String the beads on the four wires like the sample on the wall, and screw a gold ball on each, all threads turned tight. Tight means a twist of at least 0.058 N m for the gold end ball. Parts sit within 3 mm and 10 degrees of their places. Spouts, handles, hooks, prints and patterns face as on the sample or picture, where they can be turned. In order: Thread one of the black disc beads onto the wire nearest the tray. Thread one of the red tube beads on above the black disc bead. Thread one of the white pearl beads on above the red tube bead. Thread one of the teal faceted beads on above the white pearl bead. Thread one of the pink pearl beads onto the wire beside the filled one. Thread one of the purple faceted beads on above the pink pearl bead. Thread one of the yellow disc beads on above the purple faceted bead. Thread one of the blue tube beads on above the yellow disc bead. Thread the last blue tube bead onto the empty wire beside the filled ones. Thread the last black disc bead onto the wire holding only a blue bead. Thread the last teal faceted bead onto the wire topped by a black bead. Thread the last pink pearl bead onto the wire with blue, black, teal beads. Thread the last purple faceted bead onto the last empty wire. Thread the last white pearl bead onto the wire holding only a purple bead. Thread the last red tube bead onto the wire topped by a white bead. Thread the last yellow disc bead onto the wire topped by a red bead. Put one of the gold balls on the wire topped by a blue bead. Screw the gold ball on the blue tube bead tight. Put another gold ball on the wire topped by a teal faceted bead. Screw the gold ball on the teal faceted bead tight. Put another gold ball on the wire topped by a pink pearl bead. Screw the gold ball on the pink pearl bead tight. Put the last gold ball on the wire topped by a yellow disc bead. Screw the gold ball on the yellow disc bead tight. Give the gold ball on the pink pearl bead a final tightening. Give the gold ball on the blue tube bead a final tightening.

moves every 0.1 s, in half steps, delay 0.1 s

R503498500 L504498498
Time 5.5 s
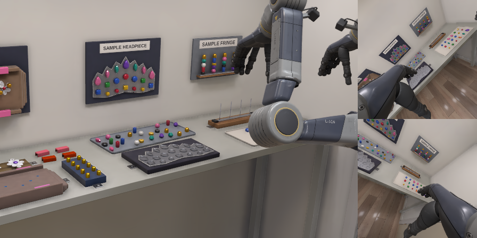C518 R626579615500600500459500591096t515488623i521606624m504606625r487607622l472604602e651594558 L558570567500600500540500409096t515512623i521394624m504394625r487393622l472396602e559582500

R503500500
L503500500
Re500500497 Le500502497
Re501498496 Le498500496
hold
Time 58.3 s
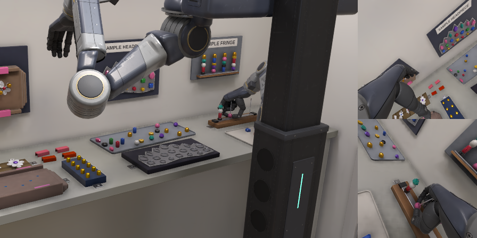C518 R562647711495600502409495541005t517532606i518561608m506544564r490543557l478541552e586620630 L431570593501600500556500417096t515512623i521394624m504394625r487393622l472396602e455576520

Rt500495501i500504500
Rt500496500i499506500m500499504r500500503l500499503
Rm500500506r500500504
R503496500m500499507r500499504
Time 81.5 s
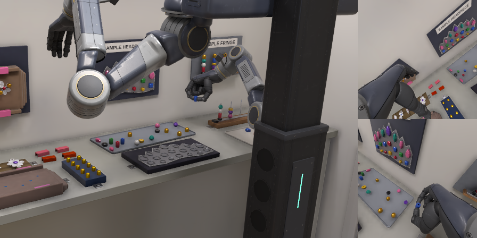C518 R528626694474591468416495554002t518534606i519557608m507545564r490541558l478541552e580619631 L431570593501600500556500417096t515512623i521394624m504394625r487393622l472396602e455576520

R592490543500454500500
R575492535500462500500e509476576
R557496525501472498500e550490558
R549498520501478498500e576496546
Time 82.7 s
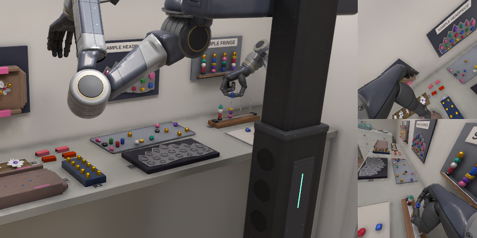C518 R562626709495591459400495501002t518534606i519557608m507545564r490541558l478541552e602608663 L431570593501600500556500417096t515512623i521394624m504394625r487393622l472396602e455576520

hold
hold
R500510500
R499522502501500498500e507500498
R498528499e514498499
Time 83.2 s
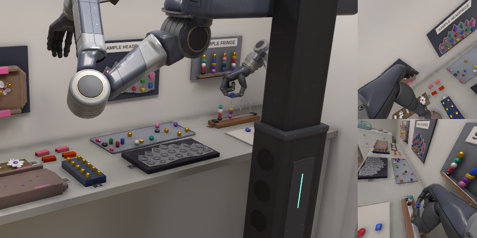C518 R562627710495591459400495501002t518534606i519557608m507545564r490541558l478541552e602608663 L431570593501600500556500417096t515512623i521394624m504394625r487393622l472396602e455576520

R501528498500500500500e511500496
R501530498
R501530498i500496498r500501499
R503520497t500501500i500499500r500501500
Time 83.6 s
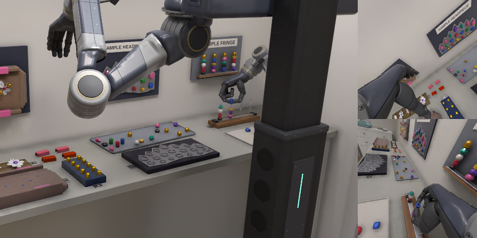C518 R561633710495591459400495501002t518534606i519557608m507545564r490541558l478541552e604608662 L431570593501600500556500417096t515512623i521394624m504394625r487393622l472396602e455576520

R503506500t500499500i500501500r500499500
R503500500t500497500i500502500r500499500
Rt500496500i500503499
Rt500495500i500504499
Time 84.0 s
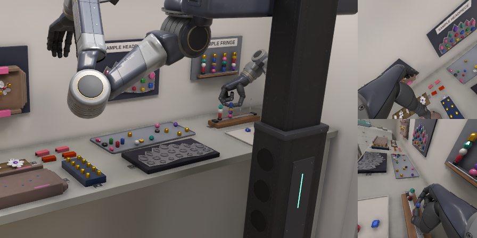C518 R561636710495591459400495501004t518532606i519559609m507545564r490541558l478541552e604609661 L431570593501600500556500417096t515512623i521394624m504394625r487393622l472396602e455576520

Ri499507500m500499504r500500503l500498502
Rm500500506r500499504l501498503
Rm499500506l501498503
Rm499500506r499501504l500500505
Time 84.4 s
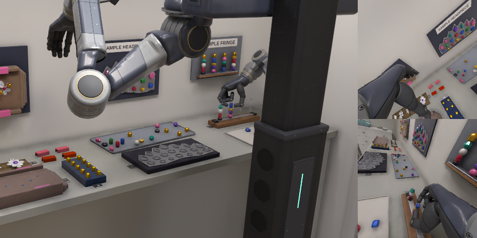C518 R561636710495591460400495501012t518528606i518565608m507544568r491541560l478540554e604609661 L431570593501600500556500417096t515512623i521394624m504394625r487393622l472396602e455576520

Ri500500499r499501504l500501503
R501498498m500499503l500500503
R501494498
R501480498r500499501
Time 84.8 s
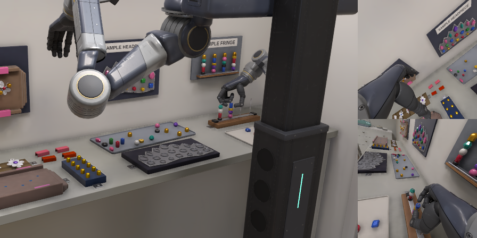C518 R561636710495591460400495501012t518528606i518566608m506544573r490541564l479540558e604609661 L431570593501600500556500417096t515512623i521394624m504394625r487393622l472396602e455576520

R498468496l500500501
R479468482503504500500r500499501
R453476463506510500500
R429486445508514499500
